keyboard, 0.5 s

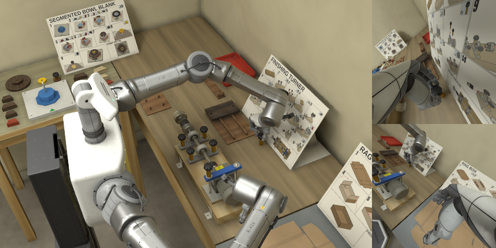R 104 1245 968, -24 97 6, 75 14 65, 89, tips 10 -2 134, 25 104 136, 6 104 135, -12 104 131. L 194 1438 1509, 0 100 0, 39 0 -92, 24, tips 15 -29 134, 26 -69 135, 7 -68 135, -11 -44 66. Base. Camera 1492, -6 66 74, 100 9 0

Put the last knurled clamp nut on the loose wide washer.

R> x1 L> r24 x15 thumb 0 -2 -1 index 0 1 -1 middle -1 2 -1 ring 0 -2 -6
